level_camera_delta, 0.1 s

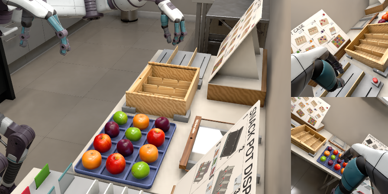R -306 359 933, 0 100 0, 95 0 -31, 119, tips 21 -14 152, 30 130 154, 6 130 155. L 114 523 1400, 4 100 -4, -74 6 67, 15, tips 21 -41 154, 33 -76 155, 9 -76 154. Base. Camera 1459, -1 50 86, 100 1 0

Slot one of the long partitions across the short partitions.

R500500500 L504498529500482500499t500500500i500500500m500500500 B500500500
